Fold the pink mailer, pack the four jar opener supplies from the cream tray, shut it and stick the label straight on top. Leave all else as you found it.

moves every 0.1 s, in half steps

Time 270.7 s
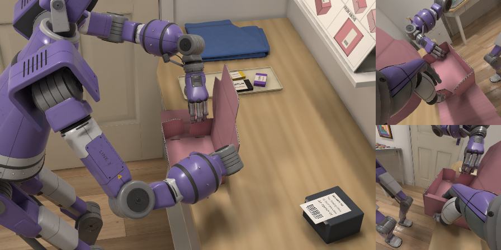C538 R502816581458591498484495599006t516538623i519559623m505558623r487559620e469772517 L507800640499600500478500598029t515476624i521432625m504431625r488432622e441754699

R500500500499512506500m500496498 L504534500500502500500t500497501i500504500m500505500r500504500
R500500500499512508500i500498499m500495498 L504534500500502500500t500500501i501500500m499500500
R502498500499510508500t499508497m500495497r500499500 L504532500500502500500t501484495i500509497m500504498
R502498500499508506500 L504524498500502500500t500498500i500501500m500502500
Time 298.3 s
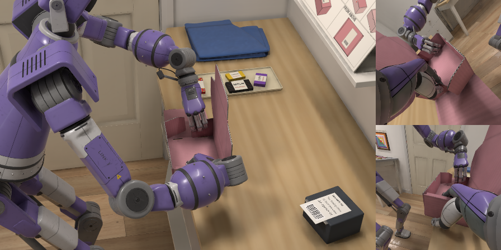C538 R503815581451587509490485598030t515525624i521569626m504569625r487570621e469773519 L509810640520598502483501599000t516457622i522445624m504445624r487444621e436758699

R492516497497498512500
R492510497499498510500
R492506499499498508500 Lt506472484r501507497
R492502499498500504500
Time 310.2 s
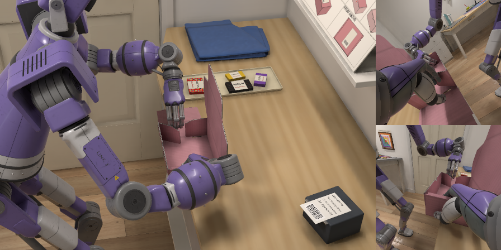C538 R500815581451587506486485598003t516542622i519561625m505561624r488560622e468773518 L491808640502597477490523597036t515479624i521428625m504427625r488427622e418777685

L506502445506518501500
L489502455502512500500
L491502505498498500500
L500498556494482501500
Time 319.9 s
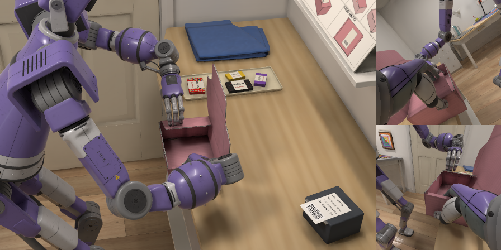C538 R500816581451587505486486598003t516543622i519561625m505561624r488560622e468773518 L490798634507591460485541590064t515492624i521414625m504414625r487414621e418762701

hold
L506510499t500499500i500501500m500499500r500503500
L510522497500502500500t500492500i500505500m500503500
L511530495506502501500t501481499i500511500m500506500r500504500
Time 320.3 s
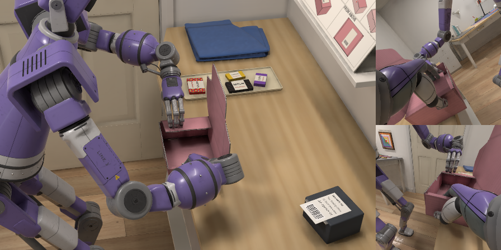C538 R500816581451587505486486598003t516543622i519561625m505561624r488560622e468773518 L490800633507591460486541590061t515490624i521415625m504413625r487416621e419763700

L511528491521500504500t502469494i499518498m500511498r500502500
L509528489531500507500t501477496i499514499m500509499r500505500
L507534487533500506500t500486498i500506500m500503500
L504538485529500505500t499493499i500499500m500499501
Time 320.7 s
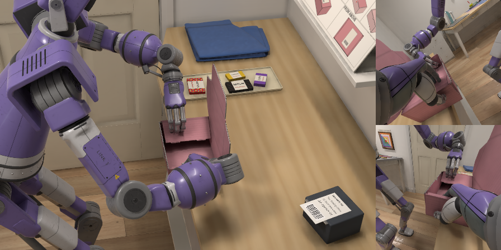C538 R500816581451587505486486598003t516543622i519561625m505561624r488560622e468773518 L491805634504598478485522596038t516479623i521428625m504423624r487421621e424762700

L505538489523500503500t499498500i500495500m500497500
L503532494519500504500t500493499i500498500m500499500
L504526498512500503500t501489499i500502500
L502522500510500501500t501488498i500505500m500501500
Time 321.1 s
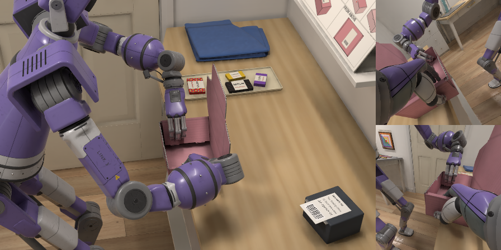C538 R500816581451587505486486598003t516543622i519561625m505561624r488560622e468773518 L491811634501600493484507598040t516479624i521426625m504421624r487421621e427763698

L502522502508500501500t502481496i500511498m500508499r500506500
L502520502506502503500t502481496i500511498m500509499r500508500
L502518502506502503500t502481495i500510498m500508499r500507500
L500514502504500502500t502481495i500508499m500506500r500505500
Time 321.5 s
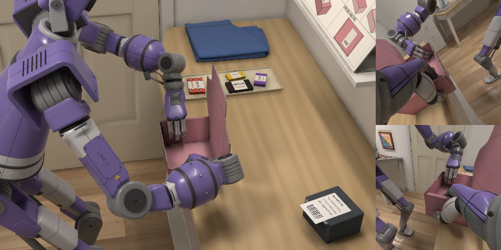C538 R500816581451587505486486598003t516543622i519561625m505561624r488560622e468773518 L491814635500600499485501599023t516471622i521435623m504431623r487429621e428763698

L500512502502500500500t502481495i500508499m500505500r500504500
L500510502502500502500t502481495i500508499m500504500r500504500
L500510502t502480494i500512497m500505499r500504500
L500508504t502479493i499514496m500506498r500504500
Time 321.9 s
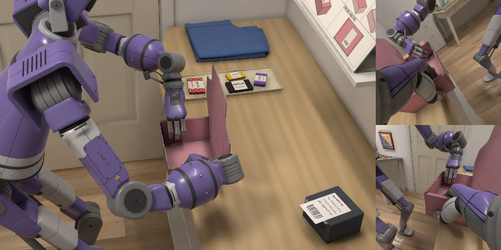C538 R500816581451587505486486598003t516543622i519561625m505561624r488560622e468773519 L491814636500600500485500599018t516468622i521435624m504434624r487434622e428762698

L501508506t503478492i499516495m500507498
L501506508t503477492i499517495m500508498r500505499
L501502510t503477491i500518494r501505498
L501500508t503476490i500518494m501509497r501505498
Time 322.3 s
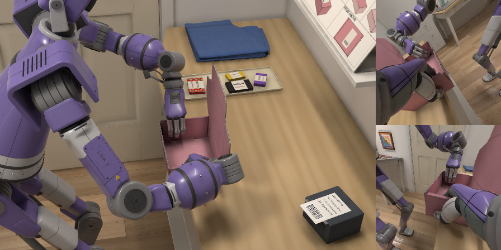C538 R500816581451587505486486598003t516543622i519561625m505561624r488560622e468773518 L490814638500600500485500599011t516463622i521438624m504437624r488437621e427762699

L500496504t504477490i500518494m501509497r500505499
L502490500t503479490i499516494r500502500
L502490500500500500500t504477489i499518493m500507498r500502500
L502490500t504475488i499519492m500508497r500503499
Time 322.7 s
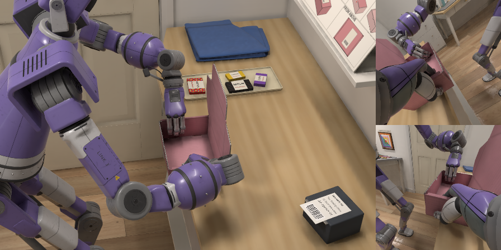C538 R500816581451587506486486598003t516543622i519561625m505561625r488561622e468773518 L490812638500600500485500599004t516460621i522441624m504440624r488440621e427761700

L502492502t504474488i498520492m500509497
Lt504472486i497522490m500510496r500504499
hold
L504498502t506471485i502523490m501511495
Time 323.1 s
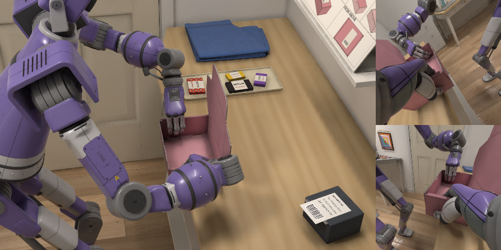C538 R500816580451587506487485598003t516543622i519561625m505561625r488561622e468773518 L490811638500600500485500599003t516459622i520441624m504441624r487440621e427761700

hold
Lr501505498
Lt503483493i502514495m500506498r500503499
Lt501498500i502501500m500501500r500501500
Lt501501500i501499500m500499500r500499500
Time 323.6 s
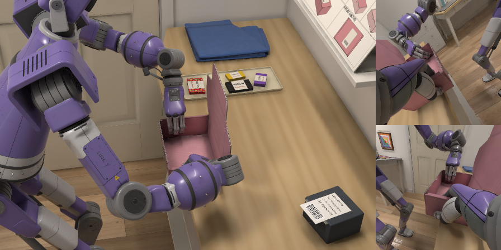C538 R500816581451587506487485598003t516543622i519561625m505561625r488561622e468773518 L490811638500600500485500599005t515460623i519441625m504440625r487440621e427761700

Lt500501499i500499499m500498499r500498500
L504500502i500499499m500499499
hold
L504504500t500507500i500495500m500495500r500494500
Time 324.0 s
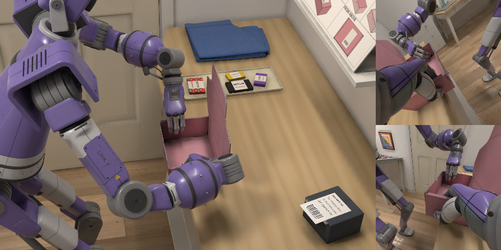C538 R500816581451587505486486598003t516543622i519561625m505561625r488560622e468773519 L490811638500600500485500599009t515462622i519438624m504438624r487438621e427761700

L506510495t500511502i501494501m500494501
L505512493t500510502
Li502499501m500499501
L504502498i501500500
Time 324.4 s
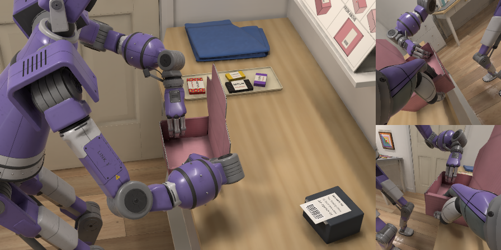C538 R500816581451587505486486598003t516543622i519561625m505561625r488560622e468773519 L490812637500600500485500599025t515472624i520433625m504433625r487433621e427762699

L504500500i501500500
hold
hold
hold
R493524495492502517500t502518492i501488496m500494498r500497499 L514470502m500499500
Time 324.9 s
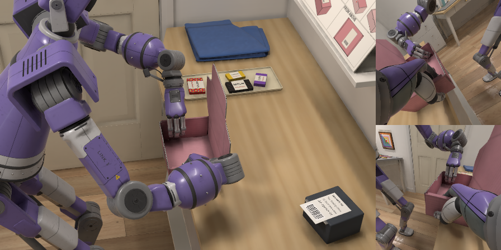C538 R500816581451587505486486598003t516543622i519561625m505561625r488560622e468773519 L490812637500600500485500599026t515474624i521433625m504433625r487432621e428762699

R495516494495500511500t500502500i500499500m500499500r500499500 L527438507
R495508494499500508500t500499500i500501500m500501500r500501500 L529426511500498500500
R498500496500500504500t500498500i499501500m500501500r500501500 L519438512
R500492500t500498499i499501499m500501499r500502499 L506458519500496500500e504474518
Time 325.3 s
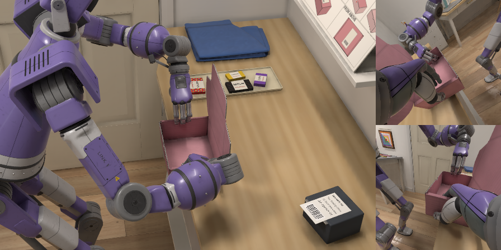C538 R500816580452588506486486598007t516541622i519563625m505563625r488562622e467773517 L495800639500600500484500599026t515474624i521433625m504432625r487432621e432757701

R502484504498500502500t500498499i500502499m500502499r500502500 L495482525500494500500
R507472507497502490500t500489501i501506500m500506500r500505500 L494504517
R511464507495504476500t499488502 L497516506
R511460505496504468500i502502501m499502501 L498520500
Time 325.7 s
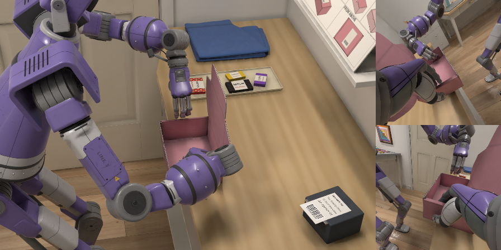C538 R501811581457590505486488598019t516534623i519567625m505567625r488566622e467772515 L495797643500600500481500598026t515474624i521433625m504432625r487432621e430755704

R511460505496504466500i501499500 L500518500
R509458505496502466500t500498501i501498500 L500516500
R506460503494500468500 L498516500
R506460499495500470500 L498520502
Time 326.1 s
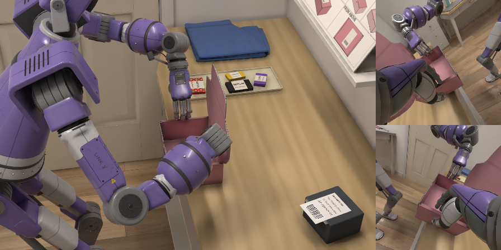C538 R504802582481598502486495599026t515527624i521567625m504568626r488568622e466770510 L495799642501600499481501598025t515474624i521433625m504433624r487432621e430756703

R505464493497500472500 L498524502
R500476482498502480500
R495494474499504488500 L498522504i500497501m500497502
R496508482
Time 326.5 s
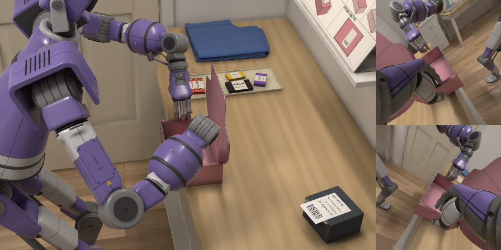C538 R505796579500600500487500599026t515527625i521567625m504568626r488568622e464768504 L495800642501600498481502598024t515474624i521435624m504435624r487432621e429756703

R499516494 Lm500496503
R502518500 Li500496501
R502516502 Li500495502m499495504
R502514502500502500500
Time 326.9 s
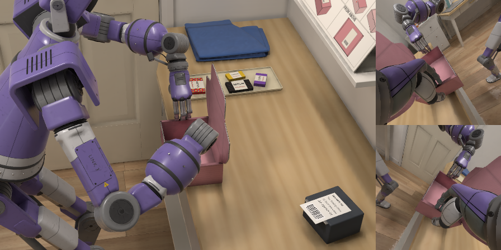C538 R505799578500600500487500599026t515527625i521567625m504568626r488568622e462768504 L495800642501600498481502598024t515474624i521435624m504435624r487432621e429756703

R502516500 Lm499494504
R502520500i500502501 Li500494502
R502524498 Lm500493504
Ri500504502 Li500494501
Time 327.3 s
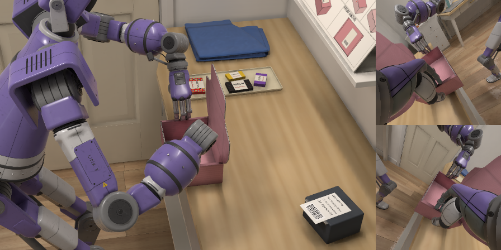C538 R505799578501600501488499599023t515526625i521564624m504565625r488568622e461769504 L495799642502600498481502598025t515474624i521434626m504434625r487432621e429756703

R502524496i500505502m500503501
Ri500506502
Rm500504501 Lm500493504
R502522496i500507502
R502510496i500508502m500504501
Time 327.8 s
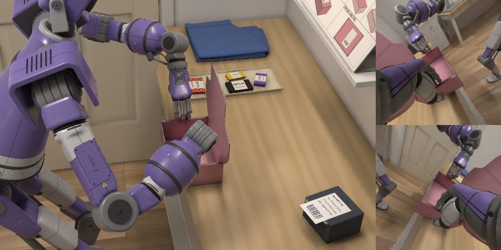C538 R505799578500600502488498599024t515526625i521565624m504566625r488568622e461769503 L495800642502600498481502598027t515474624i521429626m504434624r487432621e429756703

R500498498496498500500 Li500502500
R501490506496496502500i500507502m500503501 Li500504499m500491505
R502488516497496508500t500501500i500501501m500498500r500499500 Lm499490505
R502504520496496519500i500496500 Lm499489505
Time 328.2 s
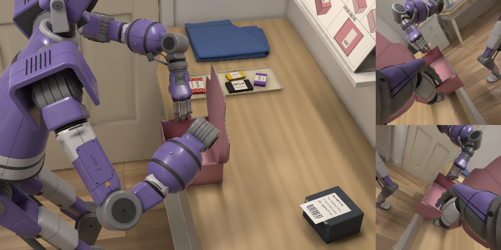C538 R505797579497600500486500599029t515527625i521572627m504570626r488567622e464768505 L495800642502600498481502598025t515474624i521432626m504435624r487432621e429756703

R500526520497496527500i500495499 Lm499488506
R498536514497498530500i500497499m500498500 Li500501500
R495540507496500533500t500503500i500494499m500497500r500497500 Lm499488506
R492544501496500533500t500505499i500496499m500499499r500496500 Li500502499m499487506
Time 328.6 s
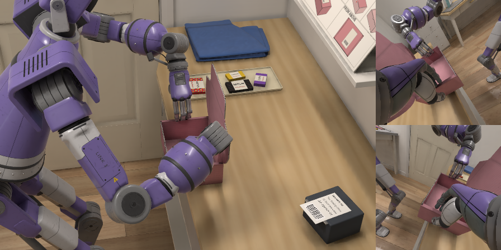C538 R503804582476597497484499599023t515528625i521566626m504566626r488566622e468770512 L495800642502600498481502598026t515474624i521432626m504435624r487432621e429756703

R492548497493502531500t501516495i500491497m500496498
R490548497491502529500t500503499i500499500m500499500 Lm499486507
R490544497491502525500t501509497i500495499m500496499r500496500 Li501501500
R494530499494502517500t502515495i499490497m500494499
